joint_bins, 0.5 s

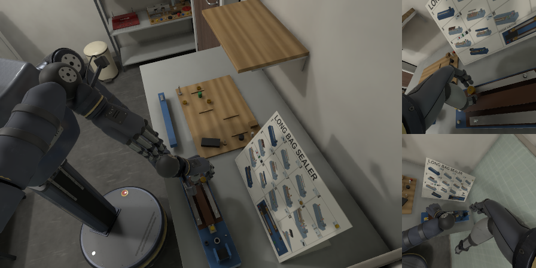R joints 116 15 -82 111 81 -98 94, 440 29 439, 0 0 -100, 100 0 0, 96, tips 15 -12 123, 21 106 124, 4 106 125, -13 107 122, -28 104 102. L joints 28 3 -34 93 -21 -109 75, 547 131 91, 0 0 -100, -61 -79 0, 28, tips 17 -25 124, 24 -69 125, 6 -69 125, -10 -40 66, -21 -39 59. Torso joints 809. Camera 728 -245 931, -24 55 -80, 95 30 -8

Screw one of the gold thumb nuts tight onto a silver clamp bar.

128 128 128 128 128 128 128 255 128 128 128 128 128 128 128 128 128 128 128 128 128 128 128 128 128 128 127 128 129 128 40 126 124 128 128 136 128 128 134 128 128 128 128 128 128 128 128
